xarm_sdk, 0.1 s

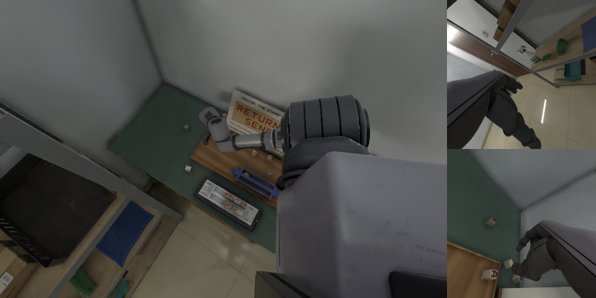R 295 -571 899, -13 -36 -92, 75 -64 15, 14, tips 15 27 125, 22 67 126, 5 44 74, -11 40 66, -27 38 59. L 277 280 933, -1 34 -94, -92 -37 -13, 96, tips 15 12 123, 26 -105 124, 5 -106 125, -16 -106 122, -40 -102 103. Base. Head -83 66. Camera 167 -59 1751, 5 -40 -91, -99 -12 0
right.set_servo_cartesian([295.3, -570.7, 899.4, 170.9, 20.7, 46.3])
right.set_gripper_position(120)
right.move_thumb(14.8, 26.6, 124.6)
right.move_index(22.2, 66.7, 125.8)
right.move_middle(5.0, 43.6, 73.8)
right.move_ring(-11.3, 40.1, 65.9)
right.move_little(-27.1, 37.8, 59.1)
left.set_servo_cartesian([276.5, 280.4, 932.6, -172.4, 18.3, -65.8])
left.set_gripper_position(850)
left.move_thumb(15.1, 12.0, 123.1)
left.move_index(25.9, -105.4, 124.4)
left.move_middle(5.0, -106.2, 125.3)
left.move_ring(-16.1, -106.2, 121.7)
left.move_little(-39.7, -102.0, 103.2)
base.move(0.0, 0.0, 0.0)
head.move(-83.0, 65.9)

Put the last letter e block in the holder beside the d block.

right.set_servo_cartesian([271.5, -623.9, 885.9, 169.1, 24.6, 30.1])
right.set_gripper_position(123)
right.move_thumb(15.1, 26.8, 124.6)
right.move_index(22.2, 67.0, 125.7)
right.move_middle(5.0, 43.7, 73.6)
right.move_ring(-11.5, 40.6, 65.7)
right.move_little(-27.2, 37.7, 59.1)
left.set_servo_cartesian([276.3, 280.6, 932.6, -172.5, 18.3, -65.8])
left.move_thumb(15.0, 12.0, 123.1)
left.move_ring(-16.1, -106.4, 121.7)
base.move(0.1, 0.0, 0.0)
